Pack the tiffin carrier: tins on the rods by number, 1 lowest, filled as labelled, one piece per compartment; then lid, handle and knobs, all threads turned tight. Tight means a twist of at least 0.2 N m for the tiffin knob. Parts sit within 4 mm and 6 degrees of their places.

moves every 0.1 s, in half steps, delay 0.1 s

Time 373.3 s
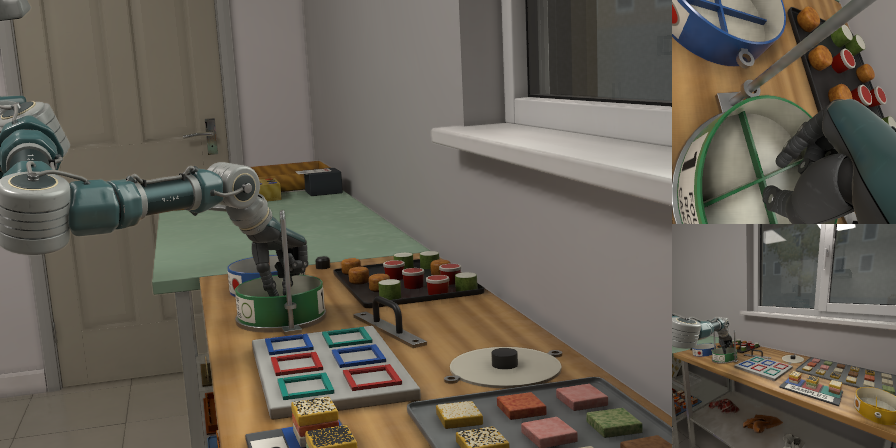C512 R472597610508599490554504584010t515529625i515564626m507544574r490540566l478539560e396549541

R567436527494512496500t500487500i500513500e572476523
R587462535492514494500t500488500i499513500
R596482538494516494500
R599496539494518494500i500503500
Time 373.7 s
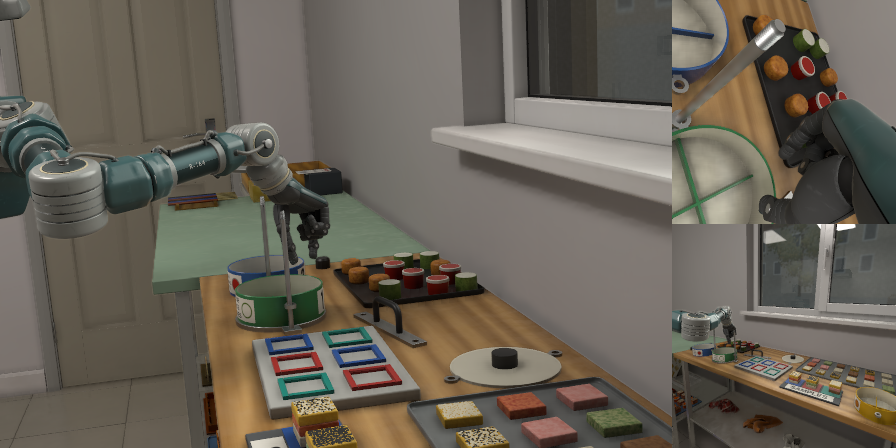C512 R487585616510598485562506579028t515517625i515577626m507544574r490540566l478539560e413542548

R599502539493518492500
R597504540492518490500
R594510537493516492500
R579530531494514494500
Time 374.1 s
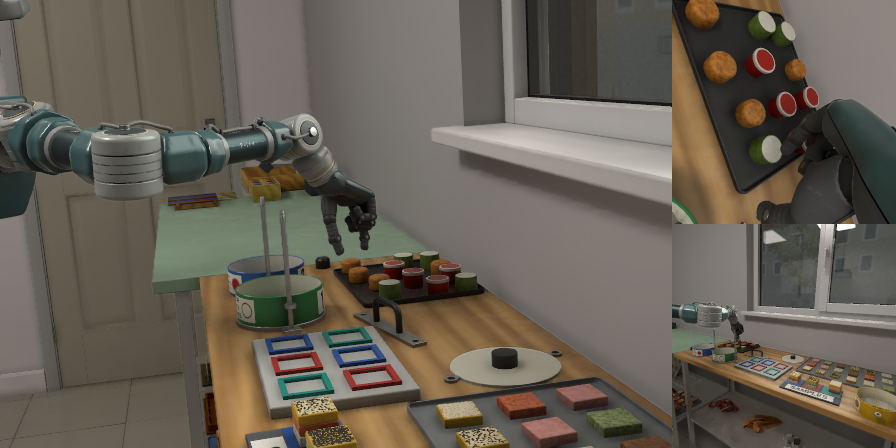C512 R506586623511597480570506571031t515515625i515579626m507544574r490540566l478539560e426535557

R559552522495510493500
R532554512498506494500
R510542503
R499522498
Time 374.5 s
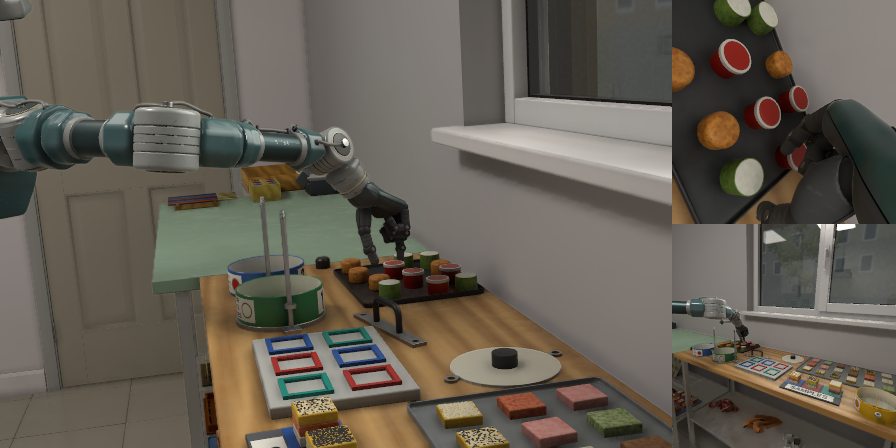C512 R520595629513596475576506565031t515515625i515579626m507544574r490540566l478539560e437529569

hold
hold
hold
R493510498
